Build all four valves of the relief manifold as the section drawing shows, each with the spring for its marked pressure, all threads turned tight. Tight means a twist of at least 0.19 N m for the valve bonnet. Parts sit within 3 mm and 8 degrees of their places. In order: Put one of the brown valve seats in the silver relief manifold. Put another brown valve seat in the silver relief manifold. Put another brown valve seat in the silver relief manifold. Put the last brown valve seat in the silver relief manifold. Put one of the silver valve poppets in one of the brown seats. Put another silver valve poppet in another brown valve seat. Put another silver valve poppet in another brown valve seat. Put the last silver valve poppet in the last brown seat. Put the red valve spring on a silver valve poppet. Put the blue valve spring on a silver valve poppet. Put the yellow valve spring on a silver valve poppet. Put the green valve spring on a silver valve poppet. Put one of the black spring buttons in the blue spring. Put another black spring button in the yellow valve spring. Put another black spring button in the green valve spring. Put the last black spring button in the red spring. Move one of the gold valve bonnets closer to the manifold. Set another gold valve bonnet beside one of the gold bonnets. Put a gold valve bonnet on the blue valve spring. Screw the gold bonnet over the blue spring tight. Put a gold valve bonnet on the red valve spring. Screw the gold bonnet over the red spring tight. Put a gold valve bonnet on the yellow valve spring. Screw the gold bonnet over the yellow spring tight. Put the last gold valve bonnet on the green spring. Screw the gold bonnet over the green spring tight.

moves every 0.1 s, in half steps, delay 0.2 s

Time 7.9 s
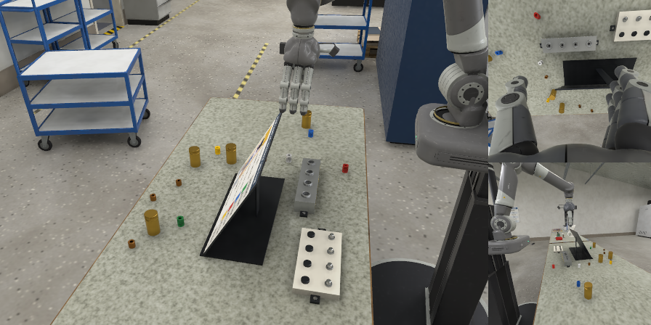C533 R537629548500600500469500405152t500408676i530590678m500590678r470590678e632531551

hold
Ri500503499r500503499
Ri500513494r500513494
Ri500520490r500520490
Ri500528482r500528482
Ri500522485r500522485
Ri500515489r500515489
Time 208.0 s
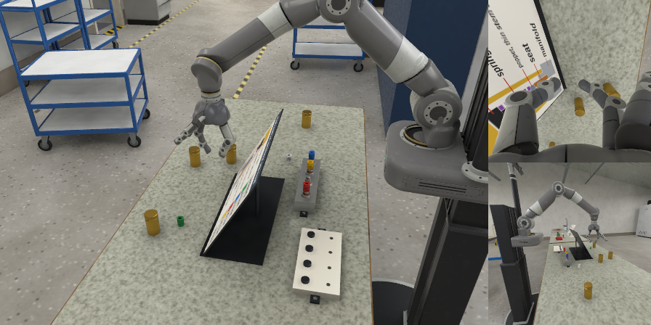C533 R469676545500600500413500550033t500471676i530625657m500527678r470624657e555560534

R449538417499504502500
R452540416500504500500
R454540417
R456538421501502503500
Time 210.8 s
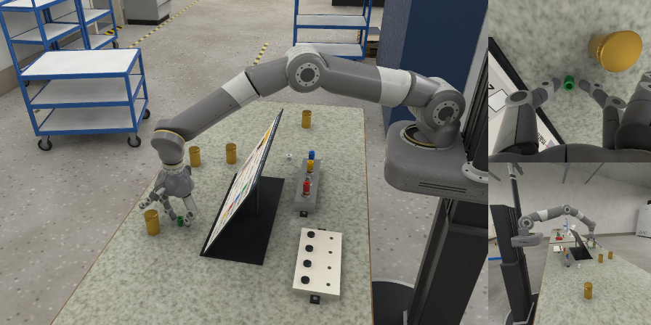C533 R445708502500600500417500555033t500471676i530625657m500527678r470624657e534596512

Rt500505500m500495500
hold
Rt500505500m500494500
Rt500505500m500494500
Rt500505500m500494500
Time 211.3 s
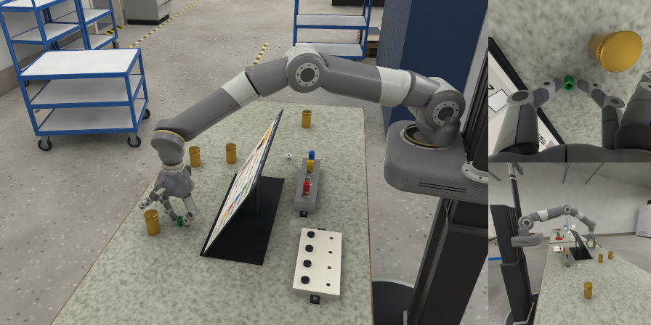C533 R445708502500600500417500555026t500474676i530625657m500523678r470624657e534596512

Rt500505500m500494500
Rt500501499m500498499
Rt500504498i500499501m500494497r500498502
Rt500506497i500495504m500489495r500496504
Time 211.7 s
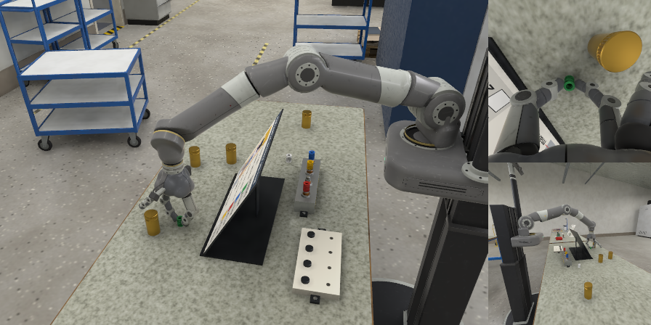C533 R445708502500600500417500555018t500478676i530625657m500519679r470624657e534596512

Rt500508497i500491508m500488495r500493506
R502498501r500492506
R502490504i500492506r500492506
R504482509i500492506r500492506
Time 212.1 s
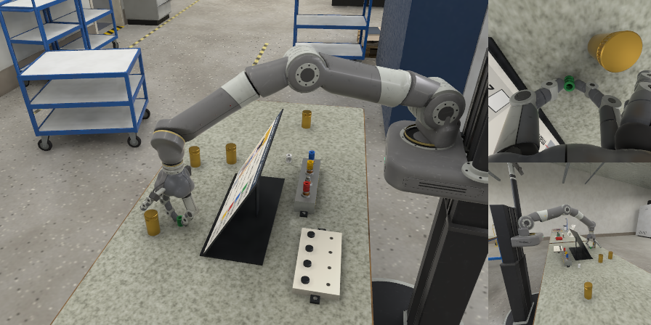C533 R445708502500600500417500555016t500478675i530620661m500518678r470621660e534596512

R509476524500498500500i500492506r500492505
R517474542i500492505r500492505
R525466564500494500500i500495503r500492505
R535458579500490500500i500499501r500492505
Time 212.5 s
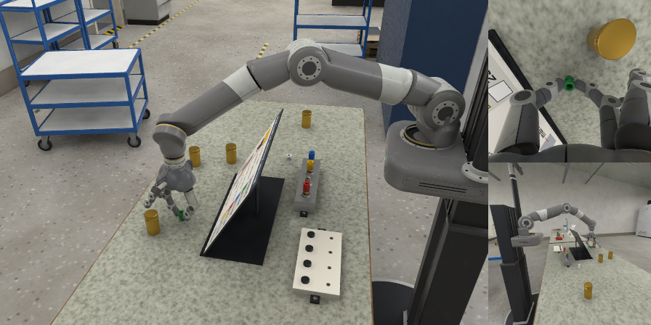C533 R447704506500600500416500555016t500479675i530610669m500518678r470610668e535592513

R540456586500490500500i500497502r500492505
R541456587499488497500r500491504
R543458585499488497500i500499501r500493503e533452554
R545458585501488498500
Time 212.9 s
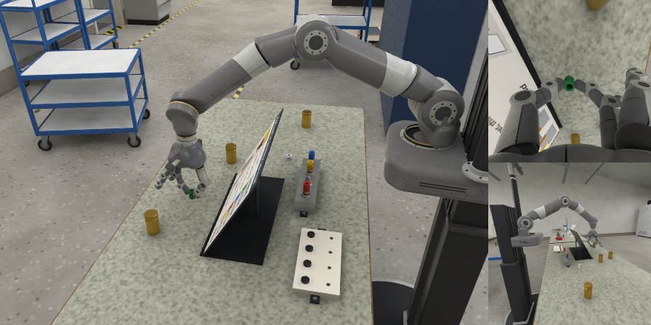C533 R454695523499600500413499549016t500479675i530606672m500518678r470601673e540579522

R548458584501488498500
R550458581501490498500i500502499r500499501
R553462580501490498500
R557462580499492497500
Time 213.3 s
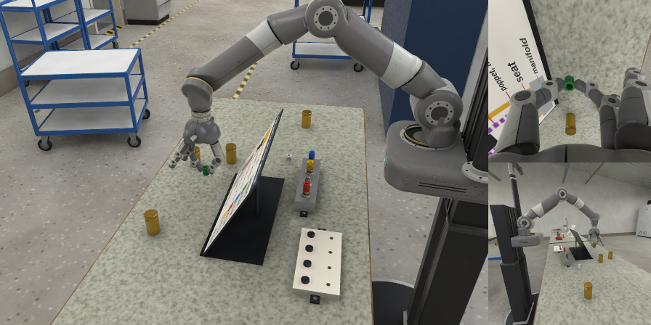C533 R464686542499600500408500540016t500479675i530606672m500518678r470595676e549568533

R561462578498492499500
R565464575500494500500
R570466571501496498500
R574466564501496498500
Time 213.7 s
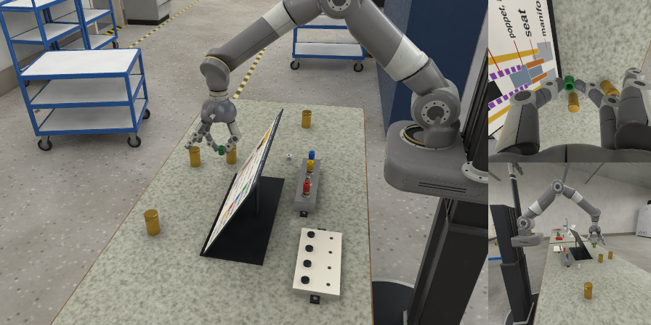C533 R477677560499600500406499534016t500479675i530606671m500518678r470595676e559558541

R580470557
R589474550
R594480541
R597484532499502497500
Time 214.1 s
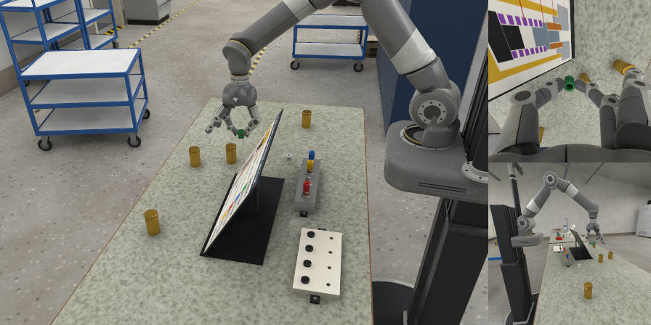C533 R494670573499600500405499532016t500479675i530606671m500518678r470595676e572549545

R600488519499504497500
R603492510499506497500
R604498496501508498500
R603502487501508498500
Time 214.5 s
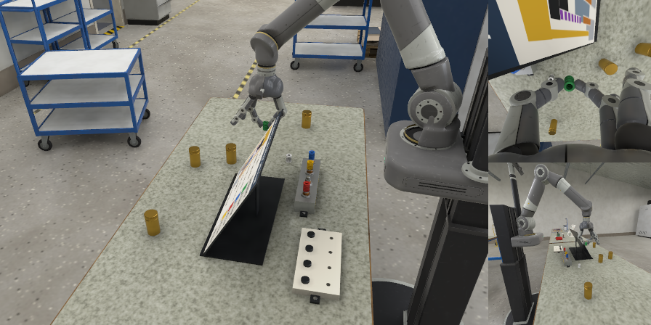C533 R513667580499600500406499533016t500479675i530606671m500518678r470595676e586540545

R600508473499508497500
R594512463498510499500
R583518447498512499500
R570524432499512497500
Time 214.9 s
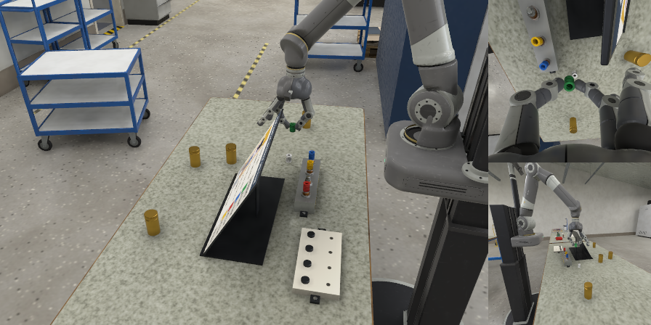C533 R539668576499600500408499539016t500479675i530606672m500518678r470595676e600533538

R546528418501510498500
R522532408501510498500
R498532408498512499500
R481530414498510499500
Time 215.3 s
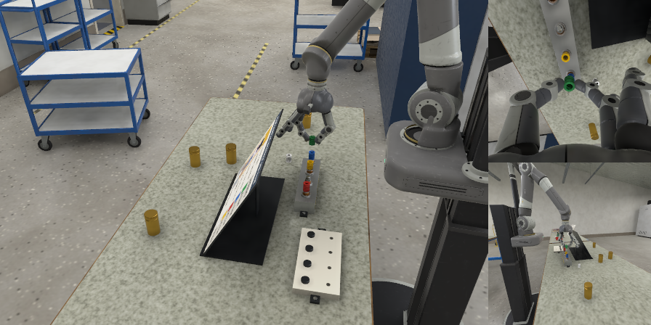C533 R552674560499600501412499547016t500479675i530606672m500518678r470595676e609530530

R478526431498506499500
R479520448498504499500
R484514468
R488510481499500502500
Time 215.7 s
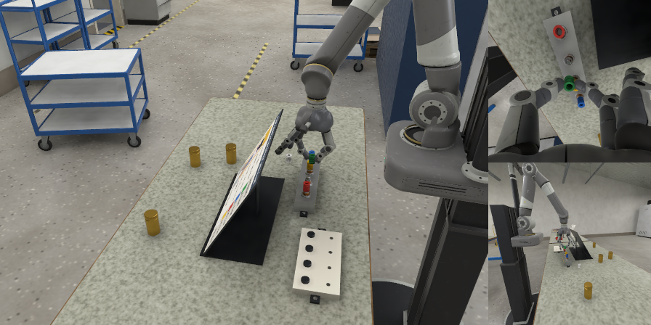C533 R550680544500600501415500553016t500479675i530606672m500518678r470595676e605530528

R492506490
R496504495
hold
hold
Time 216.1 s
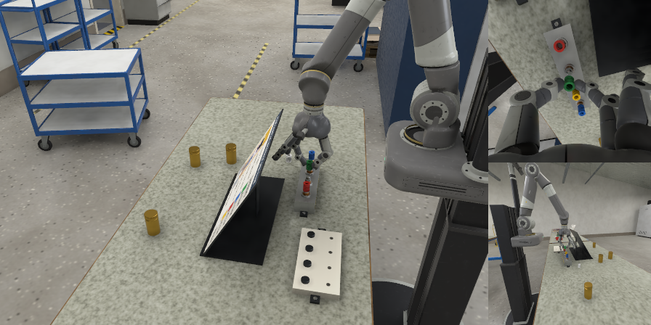C533 R547682539500600500415500553016t500479675i530606672m500518678r470595676e601531528

hold
R501506498
R499514497
R499520497
R499522497
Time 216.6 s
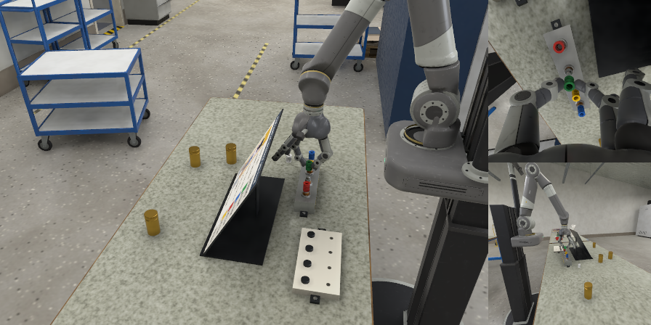C533 R547683538500600500415500553016t500479675i530606672m500518678r470595676e600532528

R501520498
R500514500
R500512500
R500512500
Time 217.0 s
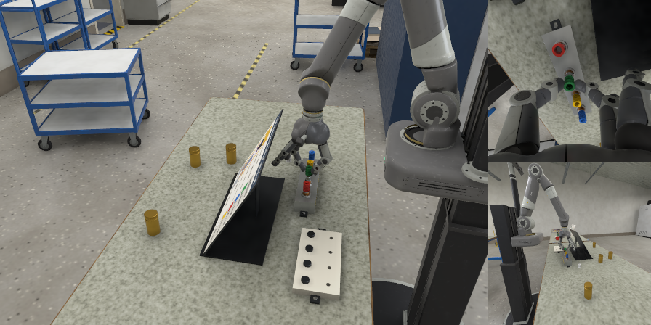C533 R546688538500600500415500553016t500479675i530606672m500518678r470595676e596533530

R500512500
R500514500
hold
R500502500
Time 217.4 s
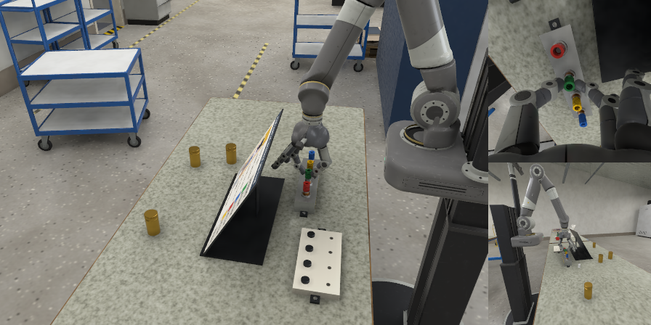C533 R546690538500600500415500553016t500479675i530606672m500518678r470595676e593534531

hold
hold
hold
Rt500506498i500502499m500490497
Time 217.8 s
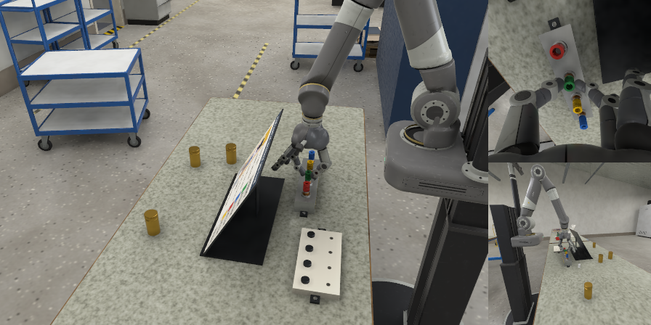C533 R546692538500600500415500553016t500479675i530606672m500518678r470595676e592535531

Rt500495503i500505497m500503502r500506497
Rt500468509i500505496m500527507r500516491
Rt500444506i500513490m500548507r500517491
Rt500441500i500511491m500558500r500516490
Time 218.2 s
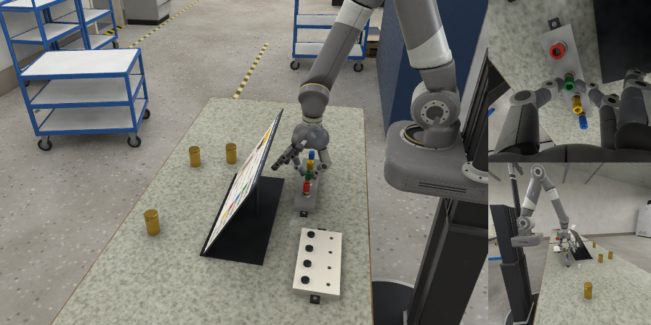C533 R546692538500600500415500553017t500478676i530608671m500519678r470595676e592535531

Rt500456494m500545496r500516489
Rt500474493i500507494m500531493r500513490
Rt500485495m500516495
hold
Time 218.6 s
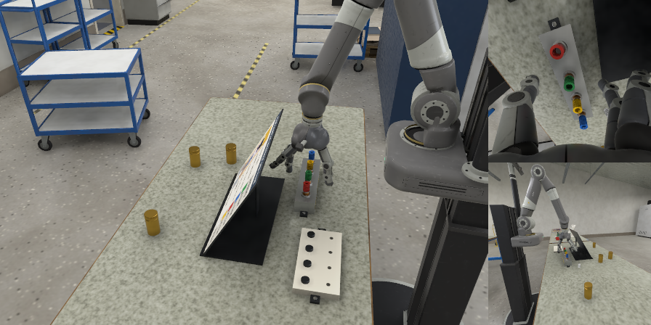C533 R546692538500600500415500553129t500422681i530614666m500574683r470615665e592535531

R500498500t500500498i500510492m500498499r500501499
R500492500t500510499m500489500
R500484500m500489500
R500472500t500509498m500490499
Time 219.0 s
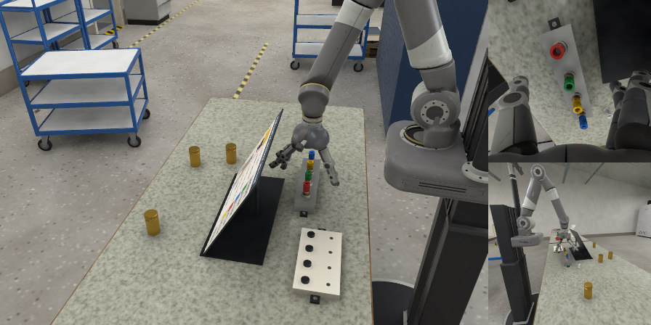C533 R546691538500600500415500553152t500409677i530616664m500589678r470624658e592535531

R502466501t500508499m500490499
R500464500t500507499m500490499
R500466500t500507500m500489500
R500474500t500507500m500488500
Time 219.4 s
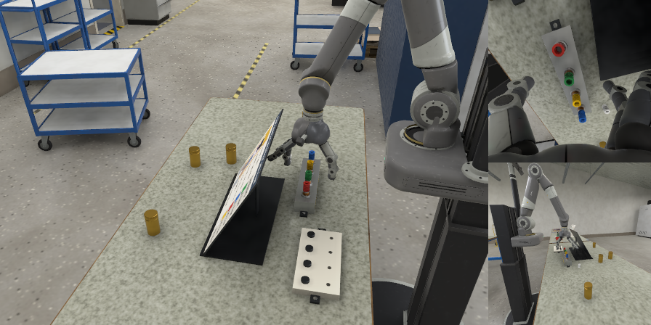C533 R547686538500600500415500553130t500421676i530623659m500575678r470623658e598532529

R499480497t500507500m500487500
R500482488t500508500m500488500
R502482478t500508500m500488500
R504480465500502500500t500509500m500488497
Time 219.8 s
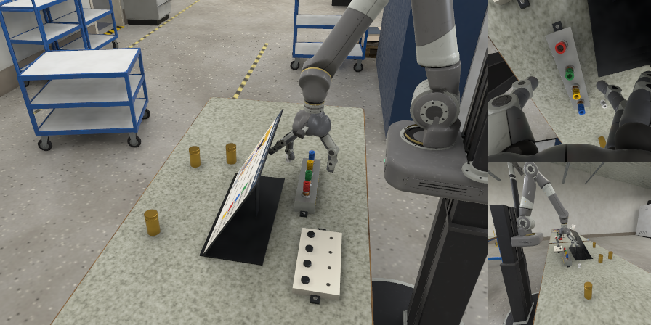C533 R547680538500600500415500553108t500429676i530623659m500560678r470623658e604531527

R502476457t500509500m500488493
R504476446t500509500m500488487
R505476440500496500500t500510500m500487485
R505480436498492499500t500510500m500489489
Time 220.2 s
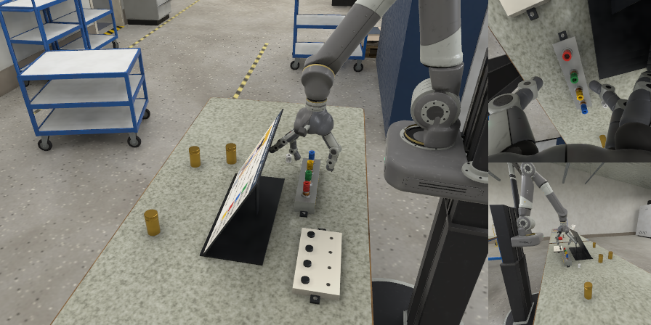C533 R547675530499600500416499554084t500438676i530623659m500545675r470623658e609529523

R505486433498488499500t500510498m500490494
R504496435498482499500t500511491m500491498
R503504439498480499500t500512487m500494500
R504512446498478499500t500512484
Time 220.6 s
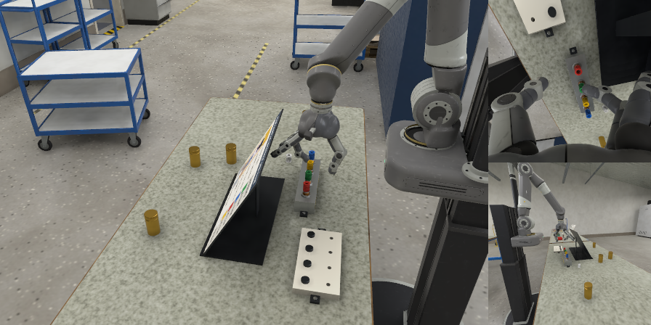C533 R548671516500600500413499549059t500448676i530623659m500531661r470623658e615528519

R501518454500476500500t500512488m500499500
R499520462500476500500t500509493
R498522468498478499500t500507498
R497522473497478501500t500505500
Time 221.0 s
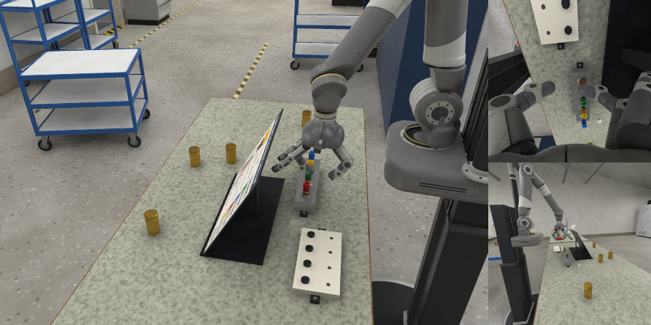C533 R549673504500600501406500534038t500464660i530623659m500525660r470623658e612529518

R498522476497476501500t500493503m500498499
R499522478500476500500t500503501i500502498m500499500r500502498
R496522479500478500500t500503500
R494522478499478502500m500501500
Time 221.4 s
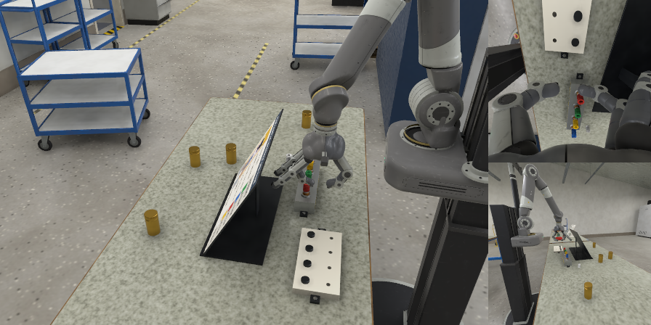C533 R549678498500600500401500516031t500470658i530623659m500525660r470623658e605530518

R495520481499476502500i500503497
R494520483500476500500
R492520482500478500500e465512505
R494520483500478500500
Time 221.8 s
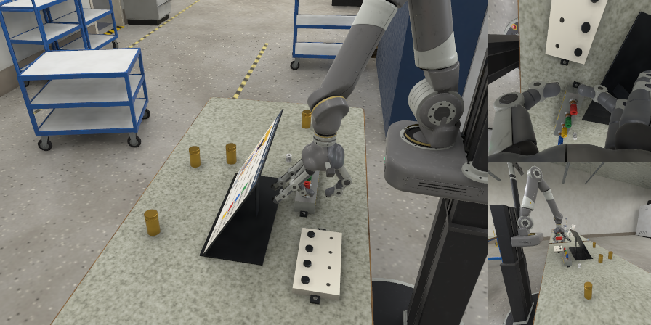C533 R548683493500600500400500498029t500472658i530622659m500524660r470623659e598532517

R493520484500476500500
R493520484499476502500
R491522483499478502500
R493522484500478500500
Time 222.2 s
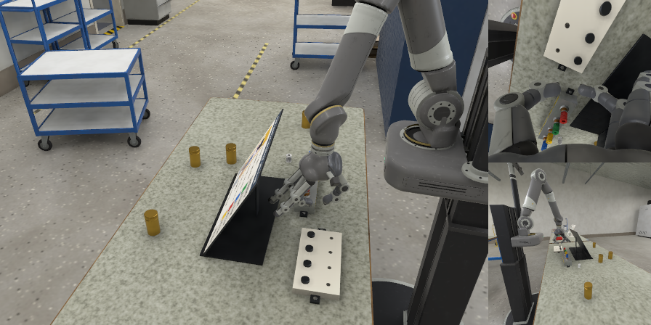C533 R546687489500600500402500480029t500473658i530622659m500525660r470623659e590535518

R492522486500478500500
R490524485500476500500
R492526486500476500500
R493526489500480500500
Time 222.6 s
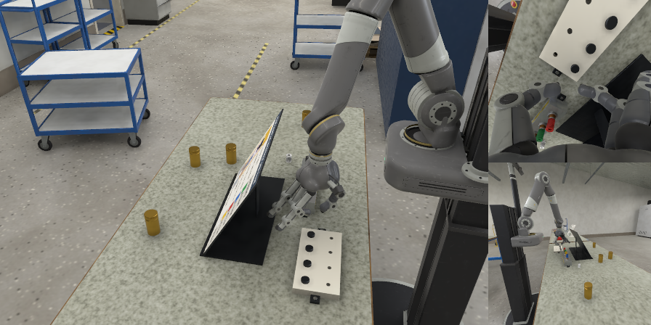C533 R544692486500600500407500463029t500473658i530622659m500525660r470623659e583538517

R493524491499482502500
R496518495499488502500
R498514496500494500500
R499510497
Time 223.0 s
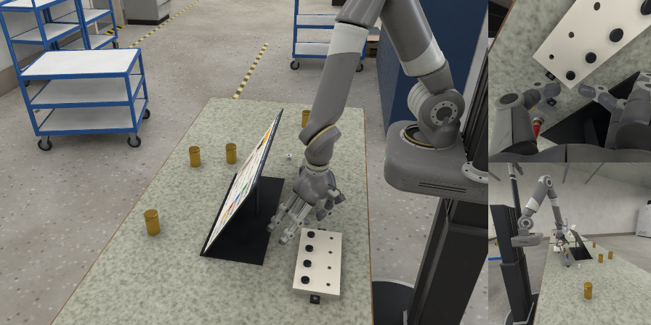C533 R543698483500600500414501449029t500473658i530622659m500525660r470623659e576542515

R500508500
R500506500
hold
hold
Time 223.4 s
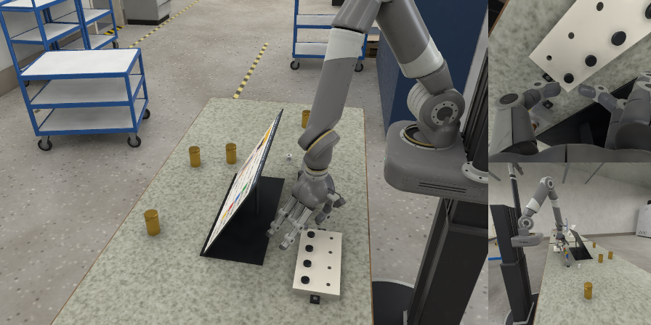C533 R542701482500600500416500446029t500473658i530622659m500525660r470623659e574543514

R502502501
R502506501
R499512502
R499518502
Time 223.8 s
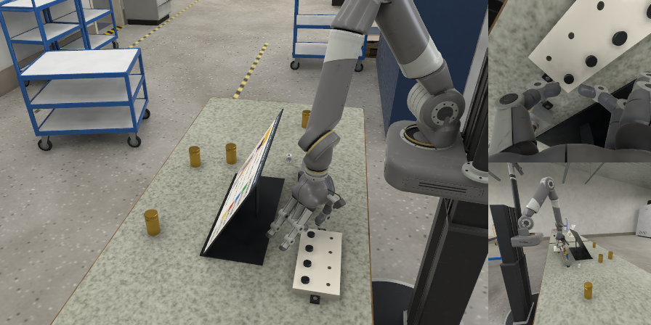C533 R542702482500600500416500446029t500473658i530622659m500525660r470623659e573544513

R500520500
R500520500
R500518500
R500512500
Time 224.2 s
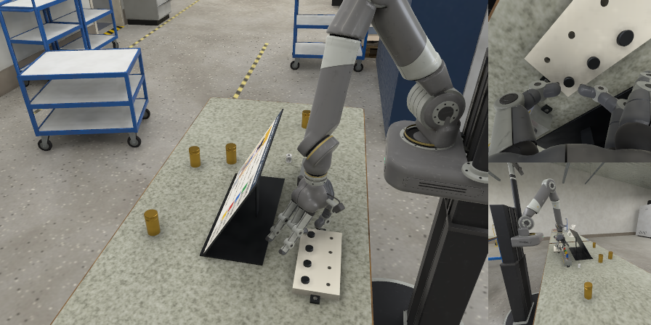C533 R542705483500600500416500446029t500473658i530622659m500525660r470623659e570546512

R502508501
R500506500
R500504500
R500502500
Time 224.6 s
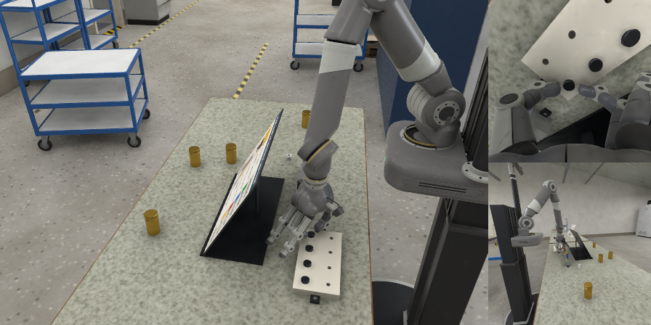C533 R542708483500600500416500446029t500473658i530622659m500525660r470623659e568548510

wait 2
Rt500504500i500502498m500496500r500502498
Rm500495500
Rt500504500
Rt500504500i500503497m500495501
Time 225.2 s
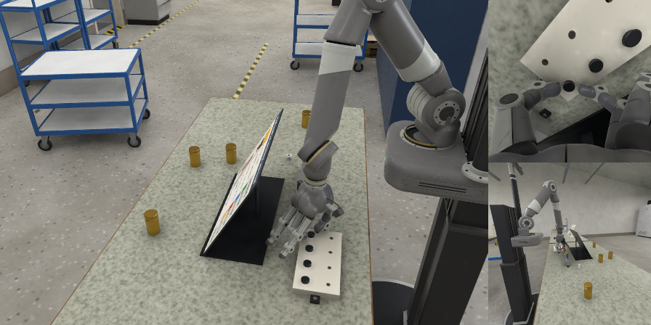C533 R542709483500600500416500446028t500473658i530622659m500524660r470623659e567548509

Rm500495501
Rt500503500m500495500
Rt500504499m500494499
Rt500500499m500498499
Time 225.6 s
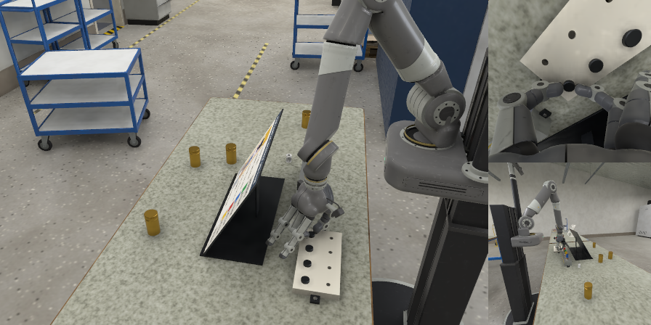C533 R542709483500600500416500446019t500477658i530621660m500519660r470622659e568548509

Rt500501498i500502498m500496498r500501499
Rt500502498i500498502m500495497r500496503
Ri500495504m500494498r500494505
R500496500t500503499i500494505m500495498r500493505
R500492500i500494504r500496503
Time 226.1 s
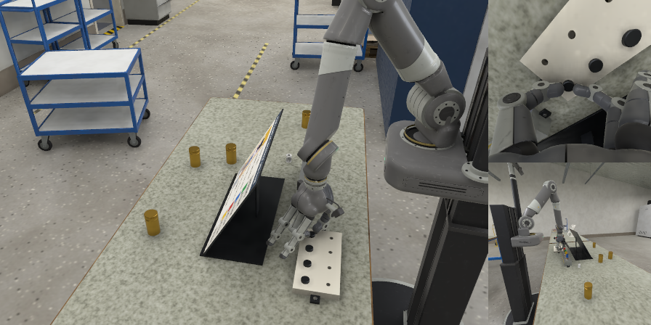C533 R542709483500600500416500446014t500478658i530619662m500516660r470618663e568548509

R502488501i500495504
R503484499i500496503r500501499
R508488498i500495503
R515494497i500499501r500502499
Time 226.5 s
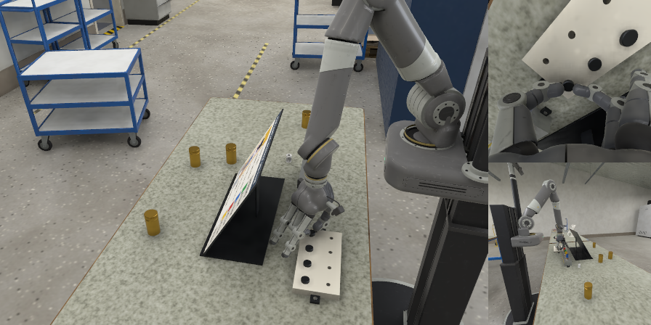C533 R542707483500600500416500446014t500478658i530613667m500516660r470610669e569547510

R516498496
R514502496i500498501
R508504498i500499501
R503504499
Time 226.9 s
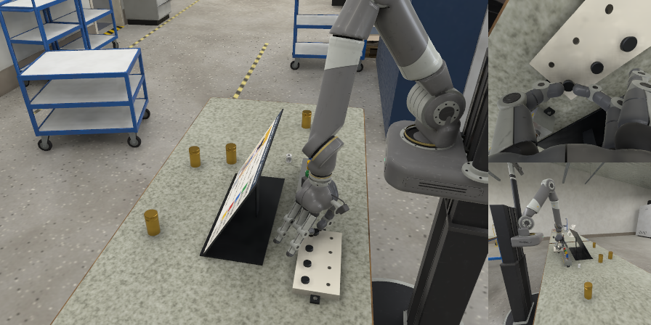C533 R545706482500600500416500446014t500478658i530611668m500516660r470610669e571545510

R502504501i500499501
Ri500500499r500499500
hold
Ri500502498r500498501
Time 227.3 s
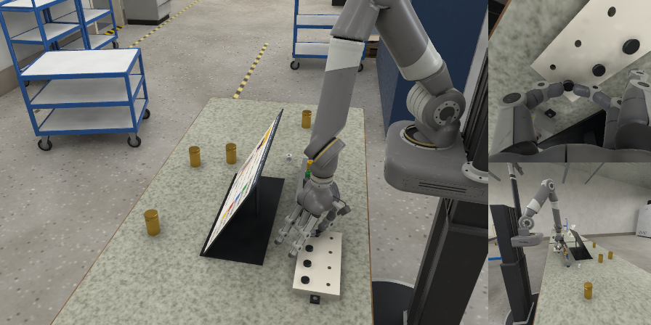C533 R546706482500600500416500446014t500478658i530609670m500516660r470611668e571546509

Ri500504497m500496499r500498501
Rt500501500i500504498m500499500r500500501
Rt500499500i500503498m500501500r500501500
Rt500497500m500502500
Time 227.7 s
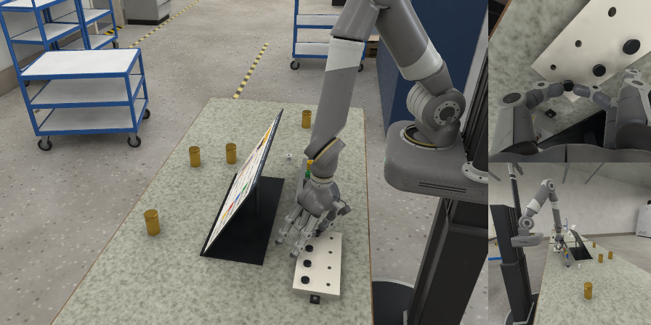C533 R546706482500600500416500446014t500478658i530605672m500516660r470609669e571546509

Rt500496500m500504500
Rt500495500i500499501m500505500
Rt500497500i500508494m500507500r500505496
Ri500512491
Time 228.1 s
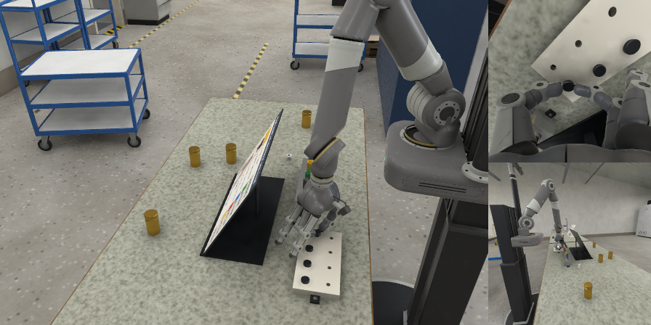C533 R546706482500600500416500446019t500476658i530607670m500518660r470610669e571546509

Ri500510493r500505496
Ri500511491r500513489
Ri500507494
R502506501r500512490
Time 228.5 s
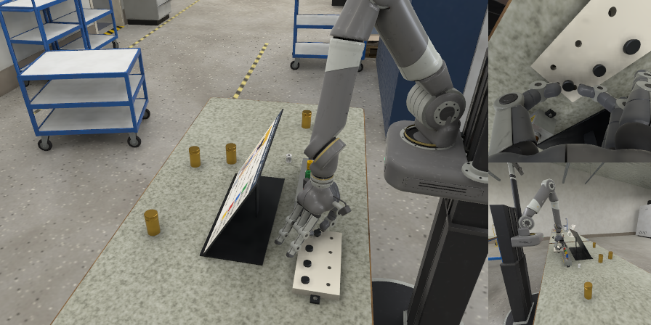C533 R546706482500600500416500446027t500473658i530618663m500524660r470611668e571546509

R502512501i500505496
R502512501r500503497
R500508500r500505496
hold
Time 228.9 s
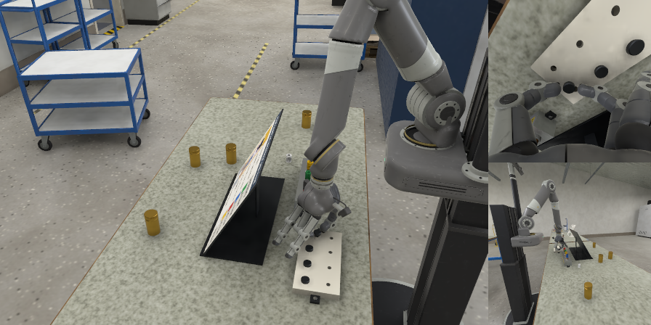C533 R546708482500600500416500446028t500473658i530622659m500524660r470620661e570546508

Rr500505496
Rr500504496
hold
Rt500505500m500495500r500501499
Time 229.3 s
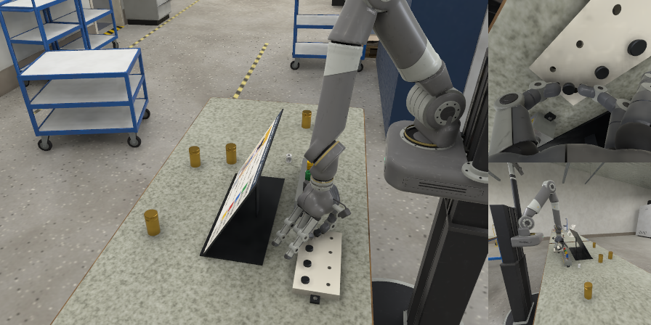C533 R546709482500600500416500446028t500473658i530625657m500524660r470622659e569547507

hold
Rt500505500m500495500
Rt500504500m500495500
Rt500499499m500498499
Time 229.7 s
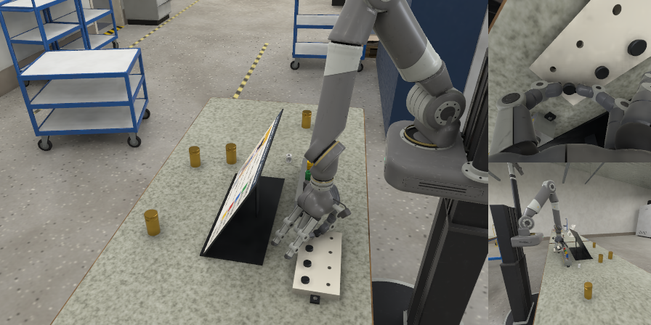C533 R546709482500600500416500446021t500477658i530625657m500521660r470625657e569547507

Rt500500498i500497502m500496497r500497503
Rt500502498i500493506m500493496r500493506
Rt500504498i500493506r500493506
Rt500505498i500492506m500493497r500492506
